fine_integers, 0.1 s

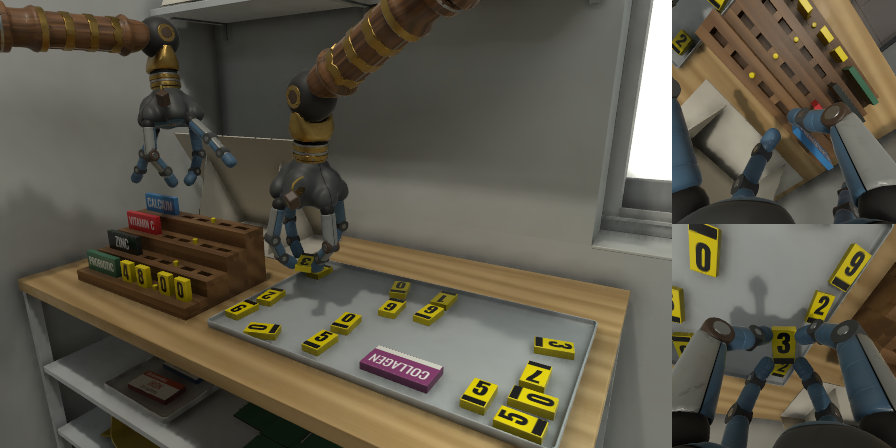R 710 -71 81, 8 10 -99, 59 79 13, 43, tips 0 -32 178, 31 0 177, 0 31 178, -31 -1 178. L 780 237 197, -13 -15 -98, -97 21 10, 20, tips 0 20 178, 146 0 158, 0 -20 179, -143 0 160. Base. Camera -33 -386 377, 91 32 -28, 32 -95 -2
71021,-7064,8098,9766,29356,1867,4345,0,-3210,17768,3121,50,17728,38,3095,17781,-3114,-95,17774,78016,23689,19714,18532,-22815,525,2022,0,1989,17849,14565,3,15758,-2,-1993,17866,-14318,-1,16011,0,0,0

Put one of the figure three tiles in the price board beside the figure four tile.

70505,-7722,8825,14410,27482,2922,2799,0,-2842,17606,2643,-455,17502,-505,2595,17581,-2573,328,17551,76593,18334,20053,18589,-20765,71,1990,0,1997,17849,14582,3,15801,-2,-2006,17864,-14674,-1,15670,4,-3,1
